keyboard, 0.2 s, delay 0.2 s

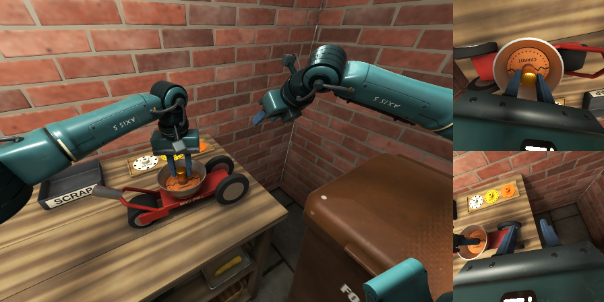R 109 216 473, -30 73 61, 90 0 44, 48. L -126 335 387, -2 100 1, -99 -2 -12, 30. Base. Camera 478, 0 57 82, 100 0 0

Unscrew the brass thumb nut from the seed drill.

L> q24 x30
